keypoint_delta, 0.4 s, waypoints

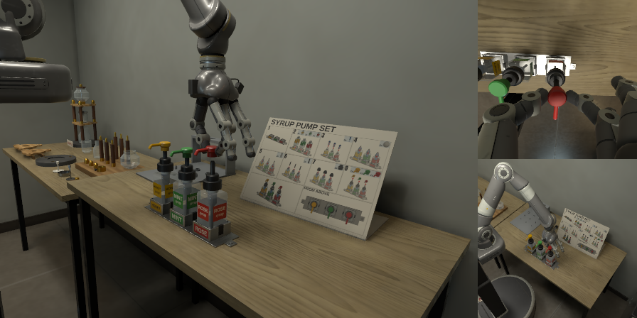R -58 149 753, 2 100 -4, 71 -4 -70, 26, tips 0 -26 176, 30 95 176, 0 23 178, -30 96 176. Base. Camera 381, 1 23 97, 100 -3 0

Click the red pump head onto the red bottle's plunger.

R527514529468489442445490465t500530487i500501500m500456476r500500500
